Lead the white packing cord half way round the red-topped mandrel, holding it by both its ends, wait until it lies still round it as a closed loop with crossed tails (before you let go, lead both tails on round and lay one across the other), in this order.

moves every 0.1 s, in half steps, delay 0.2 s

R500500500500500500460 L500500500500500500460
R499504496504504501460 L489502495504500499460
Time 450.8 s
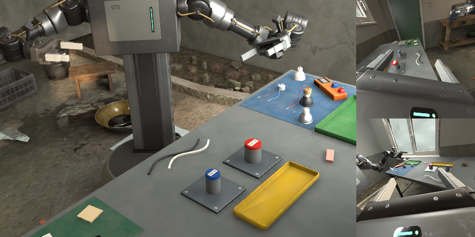C530 R410623583599507485485495401110e308642644 L556640596427507432439539569110e593669695

R497510487508512502460 L472508488511498497460
R494518478514522504460 L451514481519496493460
R491524473519530507460 L435518478525494492460
R488528474521534508463 L425520478527494491460
R490530477523534508500 L422520481529494491500
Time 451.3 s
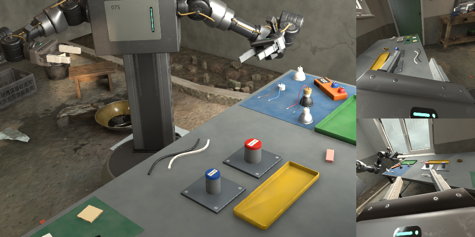C530 R409625580597510476476501403066e307643644 L549642593428515432439534572069e594667693

R489530478523534508500 L424520483530496489500
R488530482523536508500 L425520488528496489500
R489530487521534508500 L426520490525496490500
R490528491519532507500 L429518495525494492500
R491524494519528505500 L436518499523496492500
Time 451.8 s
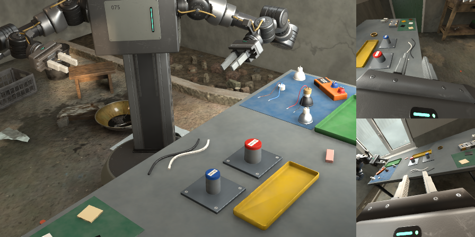C530 R406633574584523452448516416036e306642646 L531648589433537435438521576036e600654682

R492522498517526505500 L448516502519496493500
R492518500515522506500 L456512503516496494500e493476436
R494518500513522506500 L456512503516496494500e474524414
R494522500517524507500 L446514502519498493500e459534390
R491528502519528507500 L435516503519498491500e455510382
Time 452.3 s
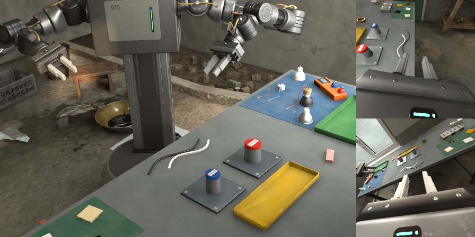C530 R404638573571535439430525433036e306639645 L517652589439552441436512576036e604636669

R489526503517526507500 L441514505517498492500e459490400
R492518506514522504500 L455510506512498493500e467484425
R494514507512516503500 L467508508510498494500e474480443
R496512507511514505500 L467506508508498494500e485452455
R497512505509514505500 L467506506507500496500e495418472
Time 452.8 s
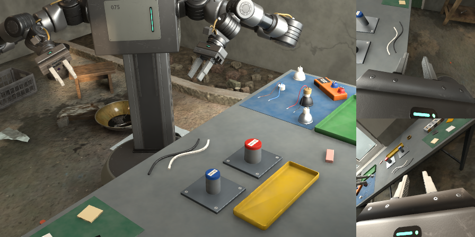C530 R402644574556546431417529453036e308634639 L504655590443563447435506576036e594638645

R495510505507514504500 L470504504507500496500e504400485
R495510505508512502500 L478506506507498498500
R497508505508510502500 L479504507507498498500
R498510506508510502500e508472486 L479508507507498498500e491394494
R497510503507510504500e508466486 L478506504505500497500e490370499
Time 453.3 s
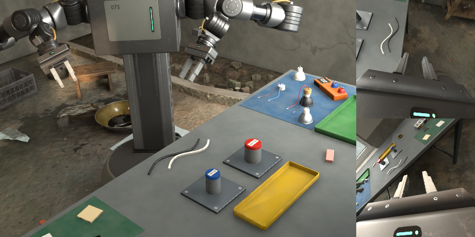C530 R401647575547553429412530464036e311629635 L496657591446568450434504575036e592622637

R495510505507510504500e510466486 L482504504505498497500e485364502
R495510509508512502500e513462483 L475504508507496498500e468370489
R495512509510516503500e520452479 L469508508507496496500e448372478
R494516509511518505500e526442474 L464510509510498494500e429380470
R492518512513520506500e533436472 L462512510510498492500e421400464
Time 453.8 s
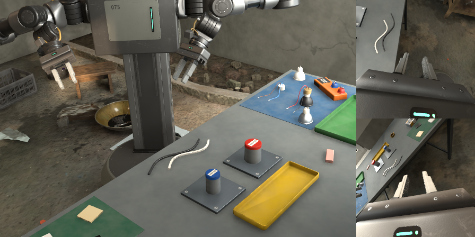C530 R400649577539558428408530475036e314622631 L490658592448572453434501575036e588599634

R491522518517526507500e544420466 L450514516510496492500e401414452
R490526522521530508500e559400464 L437516520513496491500e383426443
R489530524523534508500e573386468 L430516522513496491500e371438442
R487530525525536509500e580388472 L425516523513496491500e367448447
R486528529523536508500e582400479 L427518526511496491500e366456460
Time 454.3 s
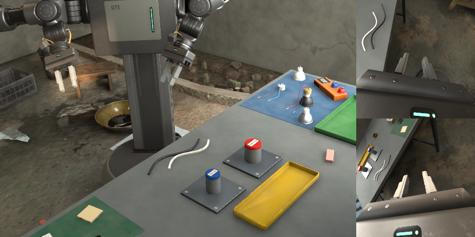C530 R398655581521569431404527498036e323604624 L478661596455579459431499573036e566575624

R487528532523536508500e585410486 L429518526511496491500e365462470
R487528532523534508500e583418491 L429516526508496492500
R489528532523534508500e585428494 L425514525508494492500
R489528532523534508500e581436499 L427516526506494491500
R491528535525534507500e578444502 L427516526506496491500
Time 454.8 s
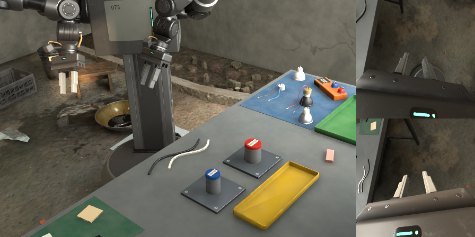C530 R395662588497582443407518531036e343580619 L460666602463586464428498570036e532564614

R491526535525536507500e575450506 L427514526506496491500
R493526535523534508500e565468499 L431514525506494491500
R492522529519528507500e545490496 L442512522506496493500
R494516521514520504500 L457510515503498495500
R497508510508512502500 L475504508502498499500
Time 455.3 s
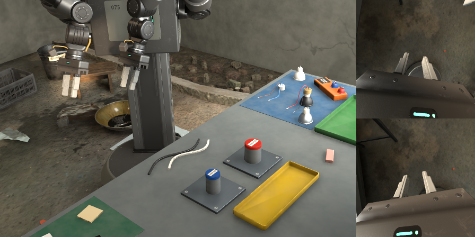C530 R393669596477590463420504559036e362567619 L442669608471590468425500566036e502560615

R501504504
hold
hold
hold
B502500503
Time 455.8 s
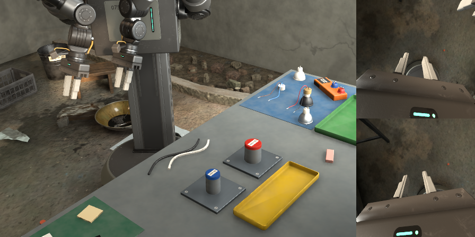C530 R392671598473591469424500565036e366568618 L438670609473591469424500565036e495560616

B510500512
B521500525
B531501539
B540502551
B548503559
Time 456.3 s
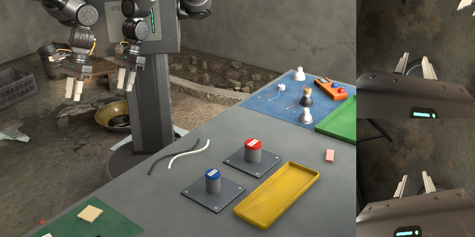C530 R397670590475591467421500561036e369568611 L442670604474591467421500561036e498560614

R504498499 L504500501 B555503566
B558504571
R502500499500498500500 L502502499 B561504575
B561504574
B559504572
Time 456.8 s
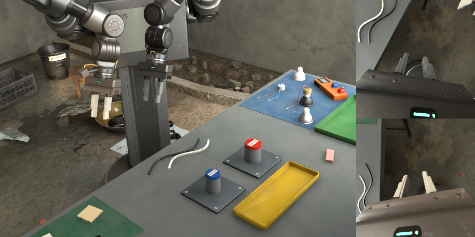C530 R431671552484591463408500540036e395567568 L471670577483591462408500540036e521560601

B555504568
B550503560
B541502549
B533502540
B523501528
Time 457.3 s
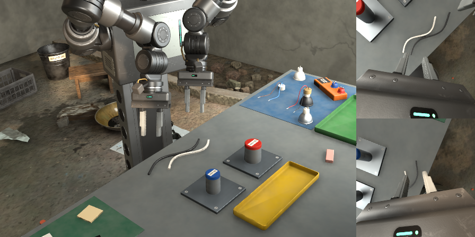C530 R473671523494591460401500515036e436568529 L506671556493591459401499516036e549560593

R497498503 B512501513
R493498502500502500500 L496498501
hold
L496498501
hold
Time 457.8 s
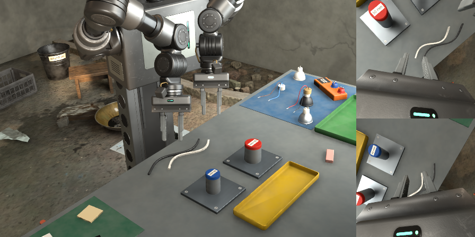C530 R485671517496591460400500509036e452568518 L516671553496591459400499509036e559560591

hold
hold
hold
R492516500500498500494 L492516500500502500494 B500500500
R484536498500496500500 L488538497500504500500
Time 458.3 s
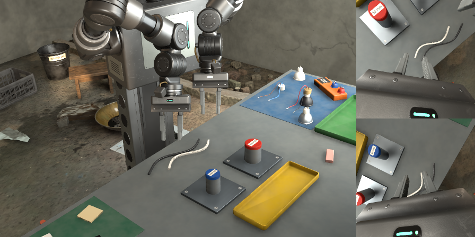C530 R485671517496591460400500509036e452568518 L516671553496591459400500509036e559560591

R483560495500494500500 L486562496500506500500
R486572496500494500500 L487572494500506500500
R492572500 L492570498
R496560501500498500500 L496560499500502500500
R498544501500498500500 L499544502e509552475
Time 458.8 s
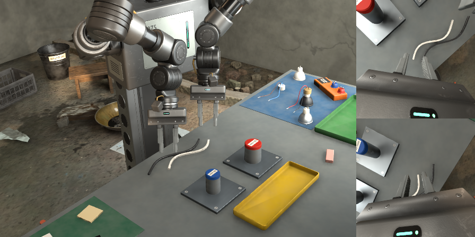C530 R482683517498591460400500505030e454576513 L513683552494591459401500513030e557570584

R498528501 L499530502498502499500e513544483
R500514500 L499514502e513528491
L499506502e503510497
Le500502500
hold
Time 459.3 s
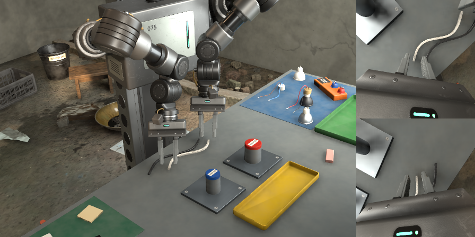C530 R482691517498591460400500504030e458586510 L513691552494591459401500514030e559581578

hold
R500502500500500500483 L501502498502500501483
R500506500500502500500 L501506498
R500510500500504500500 L501508498500502500500
R500512500500506500500 L500510500
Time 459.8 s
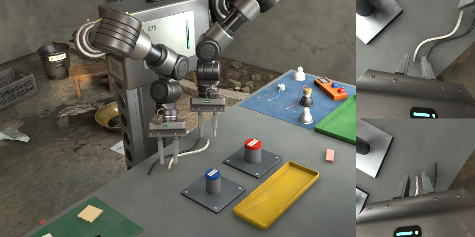C530 R482692517498591460400500504030e458586510 L513692552494591459401500514030e559582578

R500510500 L500510500501502498500
R500510500 L500510500
R499510502 L500510500
R499512502 L500510500
R500512500e508506502 L500510500
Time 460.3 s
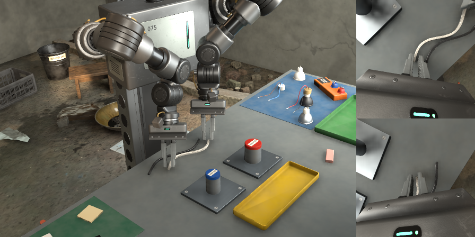C530 R482694517497591460400500507013e459588510 L513694552494591459401501515013e559584577

R500510500 L500512500e512520495
R500506500 L500510500
R500500500 L500496500e498492501
hold
hold
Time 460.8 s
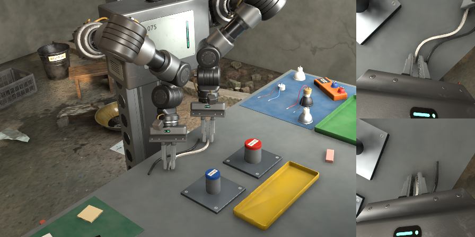C530 R482696517497591459400500507013e460590510 L513696552494591459401500515013e560587576

hold
hold
hold
R500500500500502500487 L500500500500500500487
hold
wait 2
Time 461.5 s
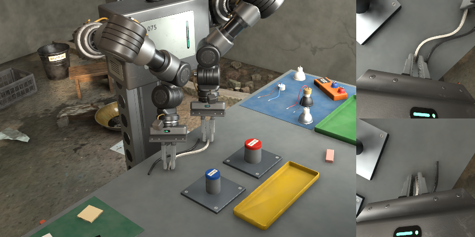C530 R482696517497592460400500508013e460589510 L513695552494591459401501515013e559586577

hold
hold
hold
hold
hold
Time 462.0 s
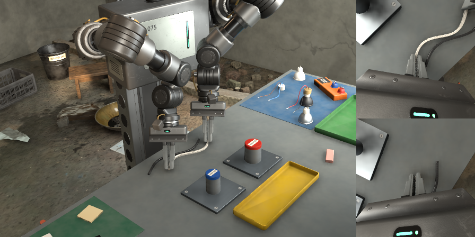C530 R482696517496591460400500508005e460589510 L513695552494591459401501515005e559586577

hold
R514494487502498499500 L504494499499502502500
R529488470505494497500 L509488496499504502500
R547480457505492497500 L517482492499506502500
R561478452507490498500 L521480491500508500500
R568476454507488496500 L523480492498508501500
R574478456507486496500 L525482492498508501500
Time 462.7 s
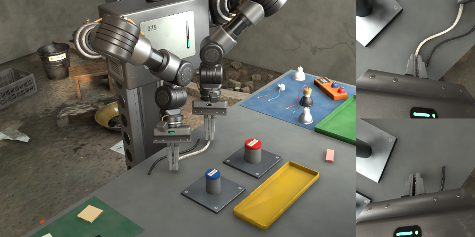C530 R487694512499592462400501505005e456588508 L515694551492591459402500518005e563585579

R577482461506484493500 L525486490499508504500
R579486468506484493500 L530488489499510504500
R582488474504480493500e521502508 L532492490498510506500
R585490477502478494500 L533494492498510506500
R586490482502474492500 L535496493500510506500
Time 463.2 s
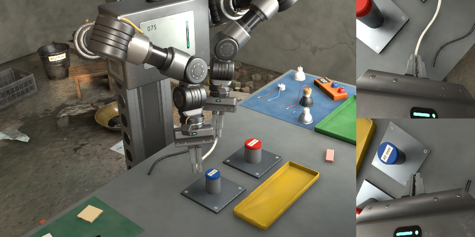C530 R505689501506595468400504493005e454588508 L521689549488590459403498525005e575584584

R587492486502472492500 L539498494500510508500
R586494490500466494500 L541500493499512510500
R586496494498462493500 L543500495499512510500e564518548
R582496502495462495500 L544502497499514510500
R575496506495460495500 L540502496497516510500e561534550
